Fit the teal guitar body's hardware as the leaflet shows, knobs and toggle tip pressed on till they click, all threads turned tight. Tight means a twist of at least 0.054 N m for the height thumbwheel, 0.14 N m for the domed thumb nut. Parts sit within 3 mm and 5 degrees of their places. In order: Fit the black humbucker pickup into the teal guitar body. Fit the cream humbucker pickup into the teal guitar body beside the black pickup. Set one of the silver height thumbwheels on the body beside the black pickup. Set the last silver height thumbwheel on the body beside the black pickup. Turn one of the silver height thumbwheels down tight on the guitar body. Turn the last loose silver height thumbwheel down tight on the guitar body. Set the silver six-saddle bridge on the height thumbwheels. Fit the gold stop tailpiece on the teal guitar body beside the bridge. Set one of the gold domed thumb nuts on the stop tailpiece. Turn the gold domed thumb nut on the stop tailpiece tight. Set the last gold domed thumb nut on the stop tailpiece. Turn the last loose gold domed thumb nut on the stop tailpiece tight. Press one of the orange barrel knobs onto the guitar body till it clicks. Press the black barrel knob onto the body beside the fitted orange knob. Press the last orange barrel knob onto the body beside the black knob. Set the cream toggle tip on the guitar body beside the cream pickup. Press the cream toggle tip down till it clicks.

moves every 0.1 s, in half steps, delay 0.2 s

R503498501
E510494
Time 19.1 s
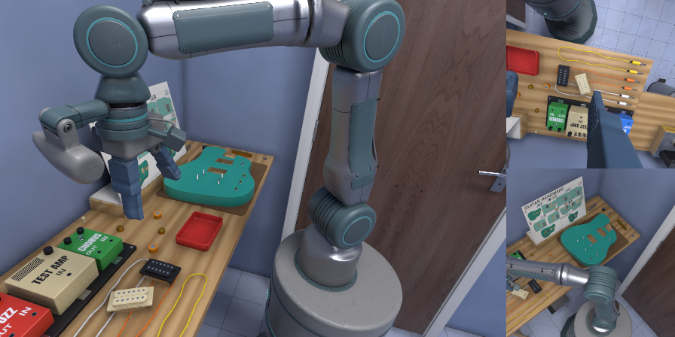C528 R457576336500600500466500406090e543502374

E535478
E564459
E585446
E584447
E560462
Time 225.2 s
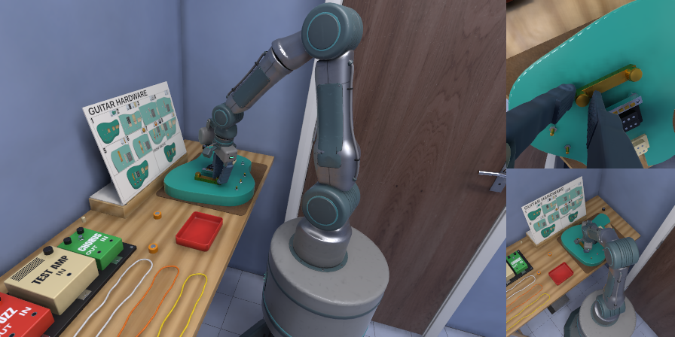C528 R477630462488598514439482577023e542502411

R495498489501406502500
R497496490500420500500
R500496494500450500500
R501498496500478500500
hold
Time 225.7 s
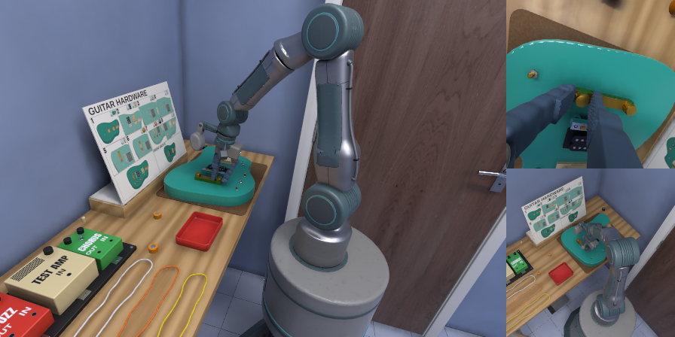C528 R476630460482598503403482517023e542502413

hold
hold
R499500488
R499500478
R505500476
R511498489
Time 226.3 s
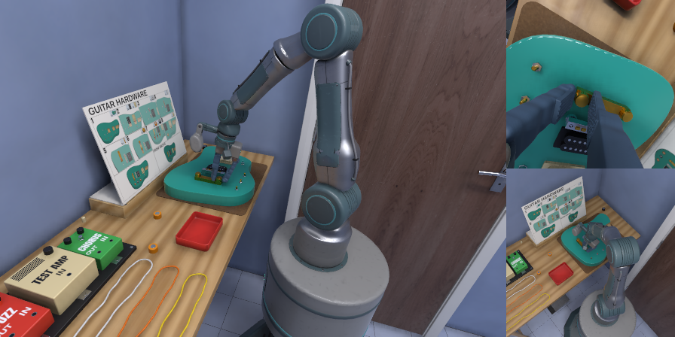C528 R476630459482598501402482508023e542502413

R511496521
R509496550
R499498546
R487500519
R484498475502500500500
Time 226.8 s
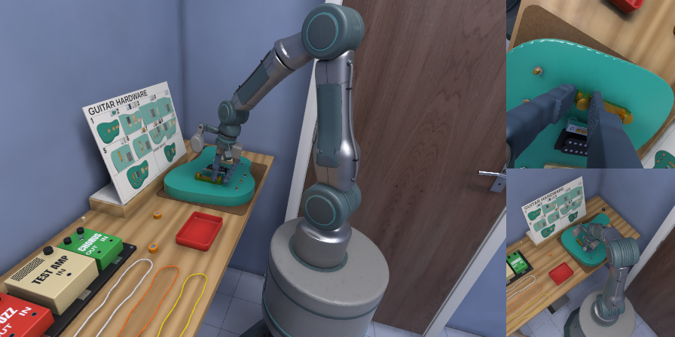C528 R477630460481598501402481507023e542502413

R493498446
R503496452
R513496477
R517496521
R511498549
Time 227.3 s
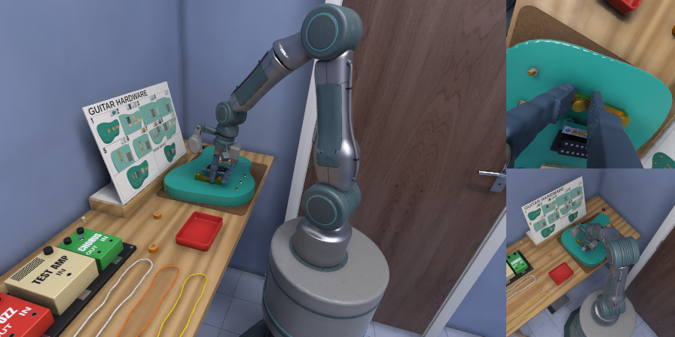C528 R475631457482598502402482507023e542502412

R499500546
R487498519
R484496473
R493498446
R505498450
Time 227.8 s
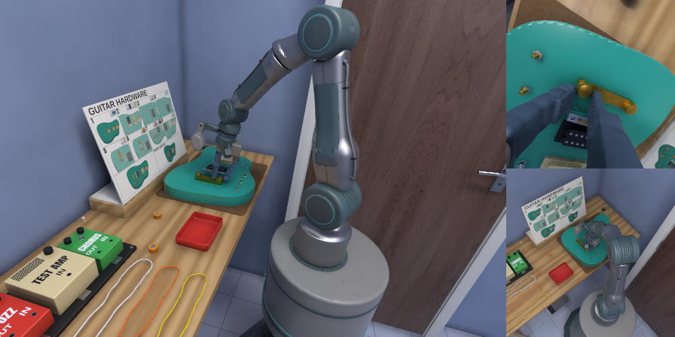C528 R476631463482598501402482507024e541503415

R515498475
R517496519
R511496549
R501498548
R489498519
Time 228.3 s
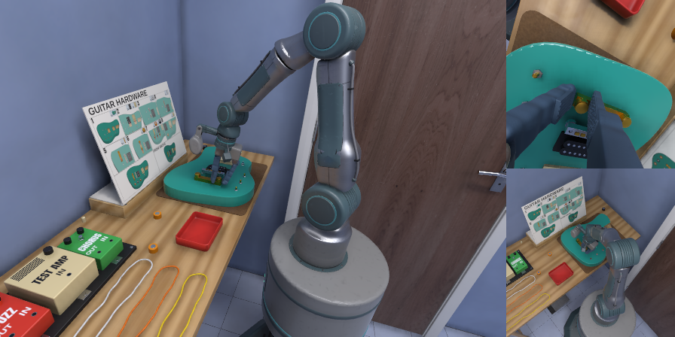C528 R476631457481598502402481507023e543502412

R485498475
R491498448
R500498466
R506498502
R507498516
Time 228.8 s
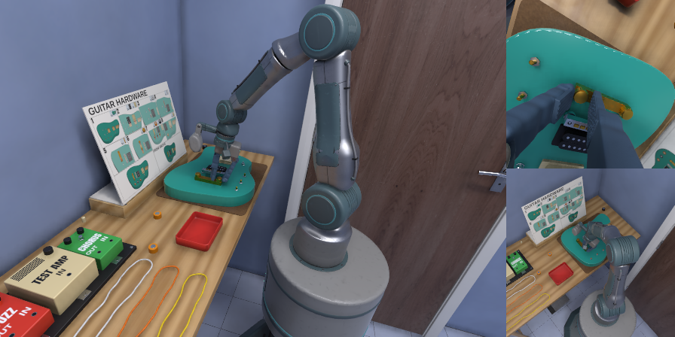C528 R475631459482598502402482507025e541503413

hold
R504496498
hold
hold
hold
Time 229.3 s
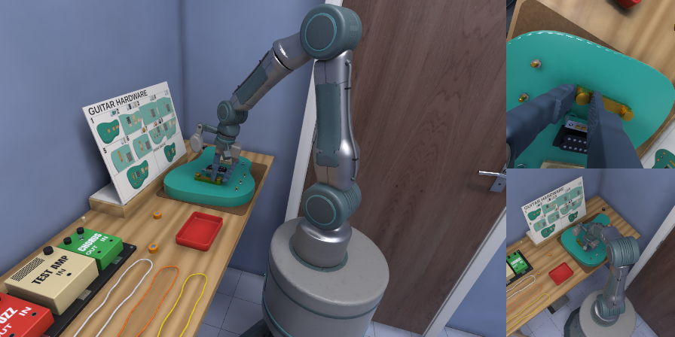C528 R476630460482598502402482507023e542502413

R502500496500500504477
R502500494500500508500
R502498494501500510500
R498496496500500508500
hold
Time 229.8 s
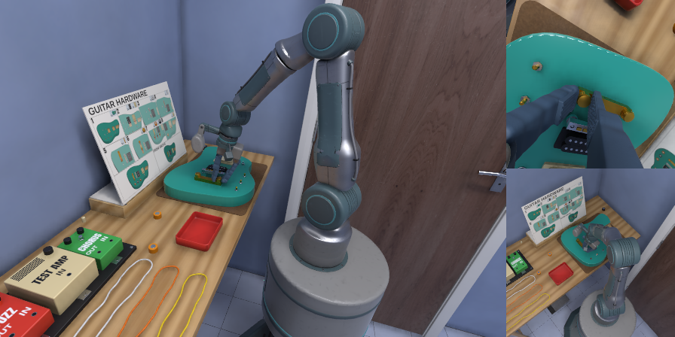C528 R477631459477597502403477507018e543502412

R500496496500502502500
R500496498500516500500
R500496500500530500500
R500496500500538500500
R500496502500538502500
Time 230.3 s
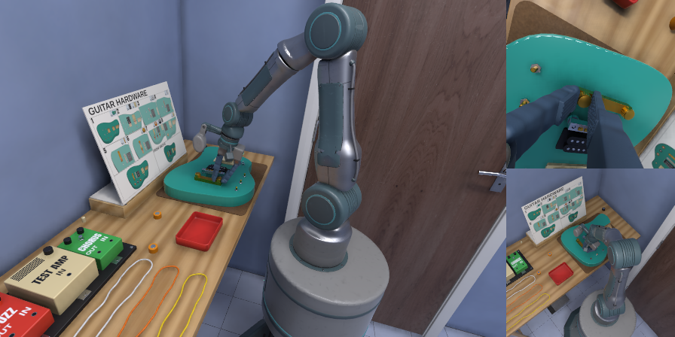C528 R477631459477597503404476513018e544502412

R500496500500528502500
hold
hold
hold
R501498497500500500500
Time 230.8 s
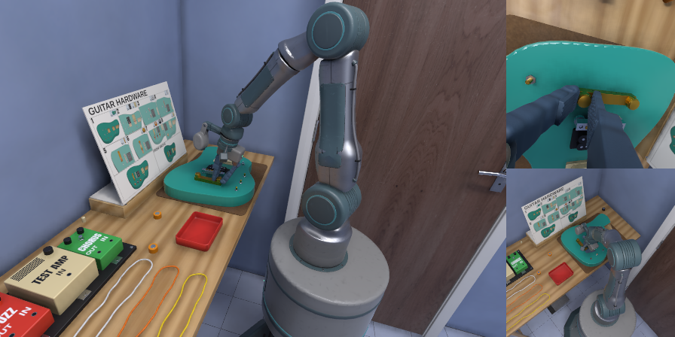C528 R477631460477597508409476533018e544502411

hold
hold
hold
R501498497500500500515
hold
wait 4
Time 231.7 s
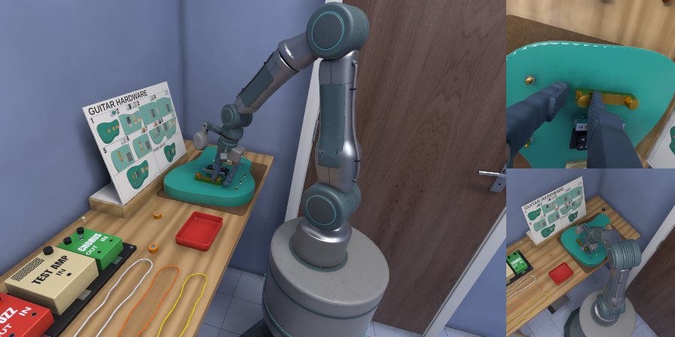C528 R477631460477597508409476533033e545502411

R501478497500502500500
R500460494
R492452482
R482464466
R467482441501498502500
R457500419501496502500
R448512397499496503500
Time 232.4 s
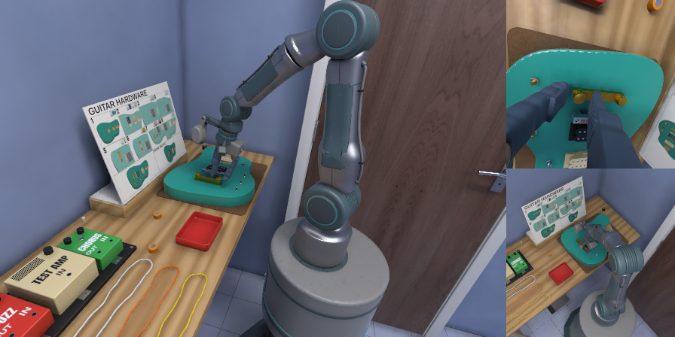C528 R475623457477597509409476533033e549501406

R441516387499496504500
R438516381499496503500
R438514379499494503500
R437510379496494501500
R438510379
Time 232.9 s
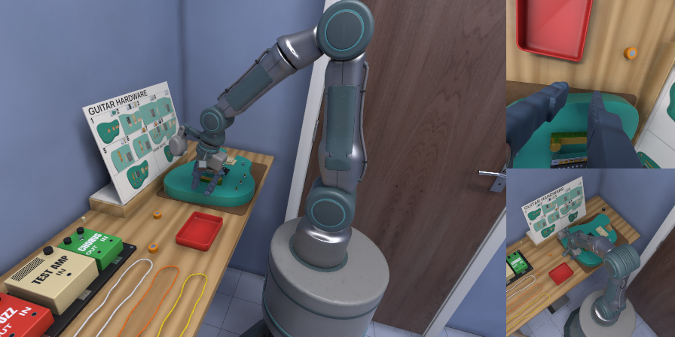C528 R460626429476597509408474530033e544501402

R440512378496496499500
R443518381497496497500
R449520392497496497500
R456522406497496497500
R468518428
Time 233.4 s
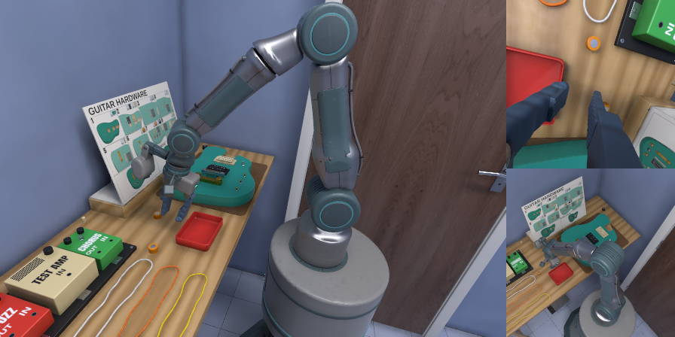C528 R446630402477597507407475527033e533503398

R479516450498498499500
R492514475
R498512492
R502506501
R502502501
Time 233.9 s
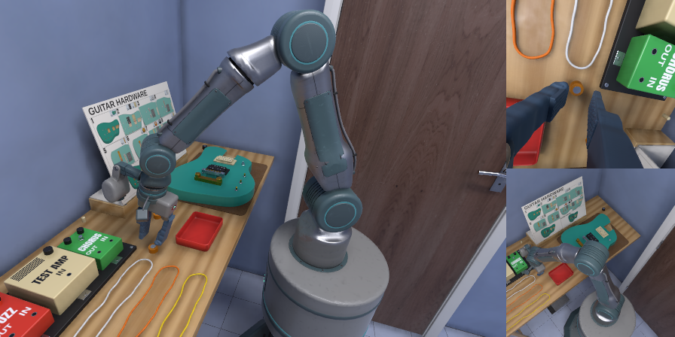C528 R438635386479598506406478526033e522507392

hold
hold
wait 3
R503496503
hold
hold
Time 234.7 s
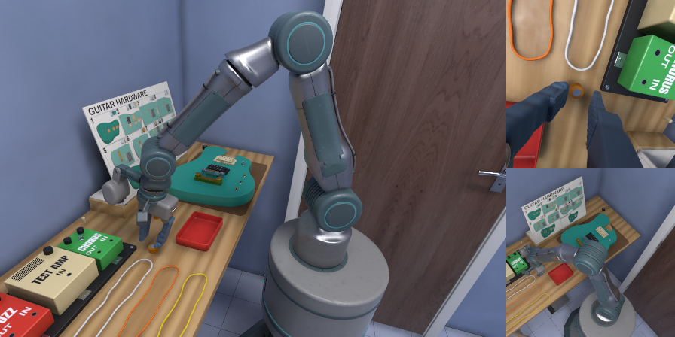C528 R439636385479598505406478526033e522507392

hold
R503522503500498500500
R501544504502496500500
R501552504
R502538501
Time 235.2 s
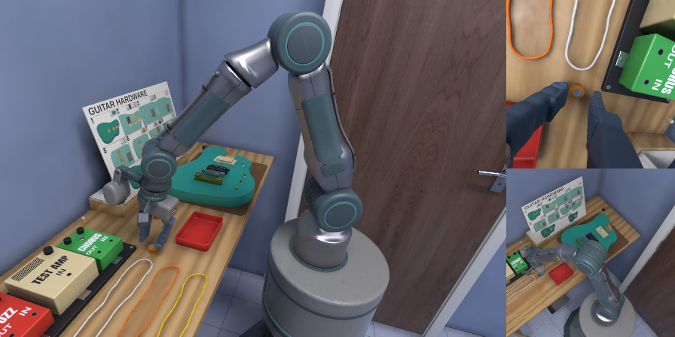C528 R439640386479598506406478524033e519509392

R504520501
hold
hold
R502504501500500502468
R502506501
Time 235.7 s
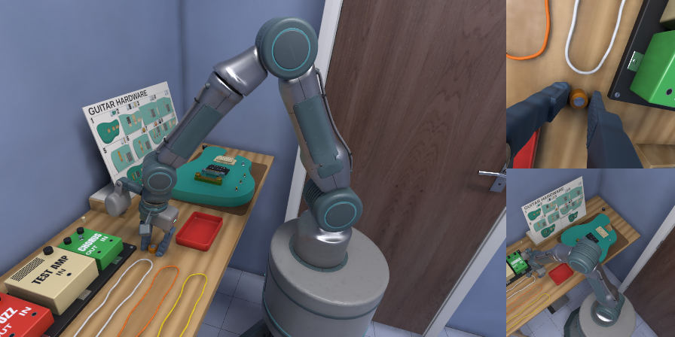C528 R439645386479598506405478524032e515510391

hold
hold
hold
hold
hold
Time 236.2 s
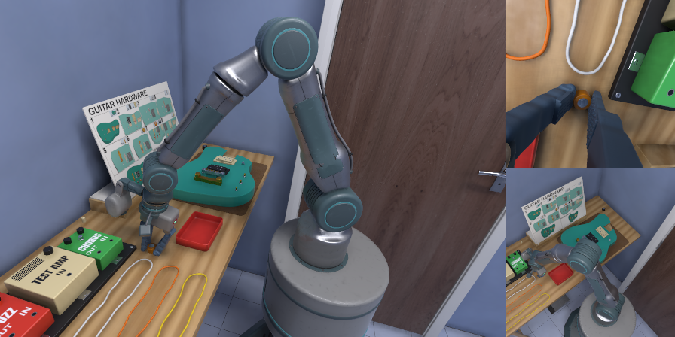C528 R439645386478597506405478524023e515510391

hold
R503482503
R505462511500502500500
R516440533499504502500
R532434558499506502500
R550436586499508504500
R560444606501512504500
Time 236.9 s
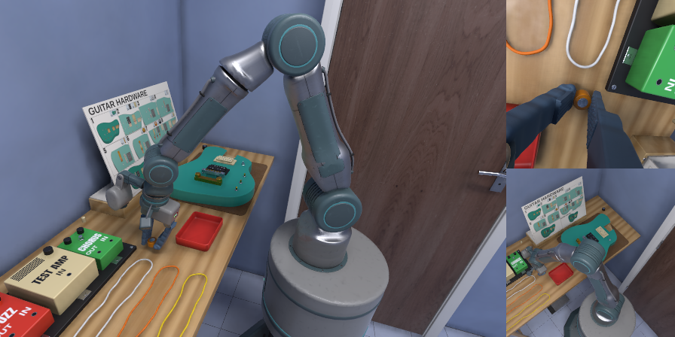C528 R440640389478597506406477525023e520508393

R568452618501514504500
R573460620501514502500
R580468619503514501500
R585472617504514501500
R588478617504514500500
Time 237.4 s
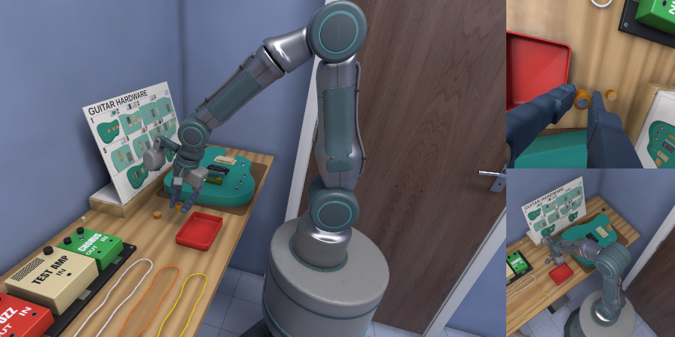C528 R456626417475597507410474535023e546501401

R588482618504512499500
R588490617503514497500
R588494619505514496500
R587502618504514494500
R585510616502514495500
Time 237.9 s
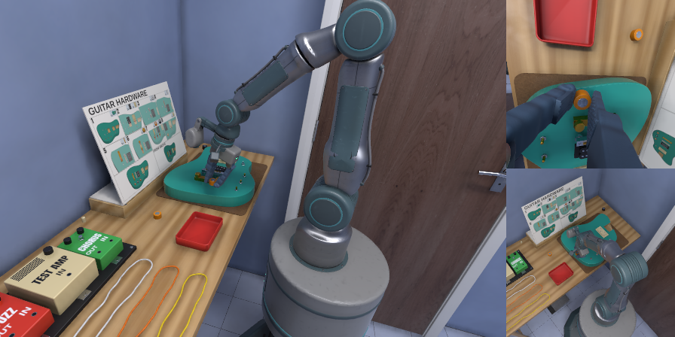C528 R475621444475596510414473544023e556500400

R578516608502512495500
R567516595502512495500
R551514575
R537512552501506497500
R520512528501504497500
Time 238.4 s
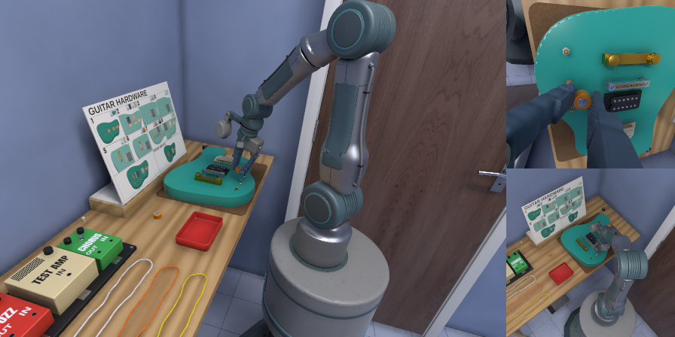C528 R494624471479597513419475553023e554500406

R508512509
R502510499
hold
R501498497
hold
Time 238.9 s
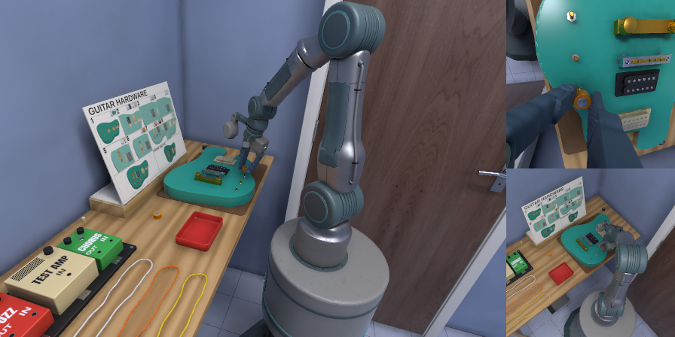C528 R499627478481597513420477555023e551501411

hold
hold
hold
R499498496
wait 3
R502498496
